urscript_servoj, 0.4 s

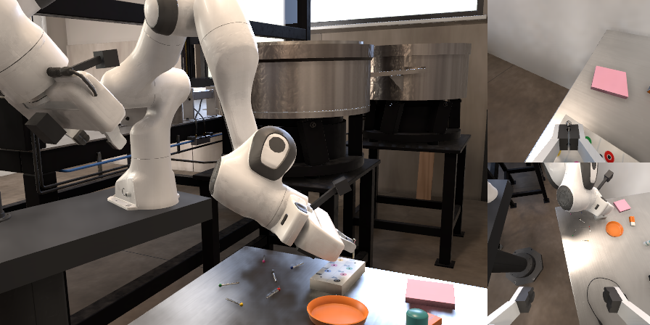R joints 19 -2 0 133 56 47 71, 544 -116 1025, 3 65 -76, 100 -2 2, 80. L joints 15 44 -1 106 -106 46 -33, 727 283 788, 67 55 -49, 64 -77 0, 2. Camera 1147 -497 1116, -64 74 -19, 76 65 -2
servoj([0.3322, -0.0290, -0.0038, 2.3213, 0.9708, 0.8186, 1.2330]) # right
rq_move(0) # right
servoj([0.2609, 0.7605, -0.0178, 1.8571, -1.8458, 0.8072, -0.5812]) # left
rq_move(249) # left

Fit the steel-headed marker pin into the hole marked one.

servoj([0.2581, 0.7745, -0.0202, 1.8453, -1.8525, 0.8039, -0.5762]) # left
rq_move(255) # left
